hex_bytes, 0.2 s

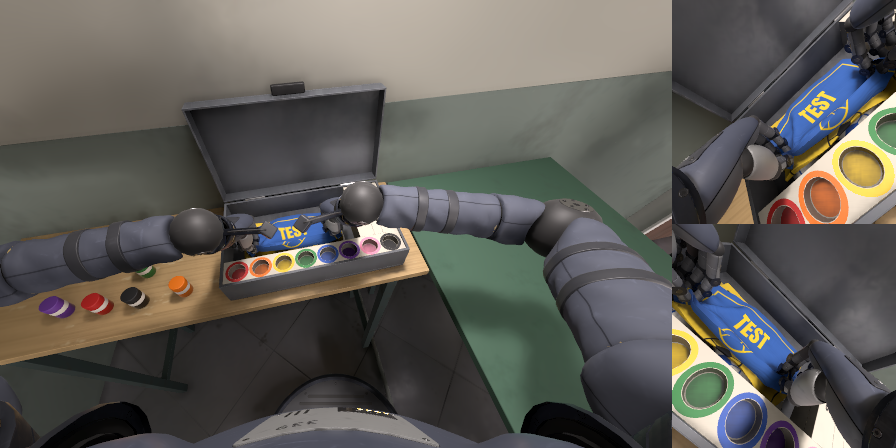R -9 508 365, 1 100 -5, -39 5 92, 0, tips 14 51 120, 24 59 127, 4 71 125, -13 59 122, -28 61 109. L -201 509 321, 2 100 -5, 5 -5 -100, 0, tips 17 -46 123, 21 -61 125, 2 -52 125, -13 -50 122, -27 -53 109. Base. Head 0 52. Camera 556, 0 79 62, 100 0 0

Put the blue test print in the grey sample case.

800800800800800800FFF7C86828BE8138F885F7FD80081A8008358007FF841800800800800800800800FFF7CD98D8CD80D75284D7F173683B80079880080C7B3800800800800800800
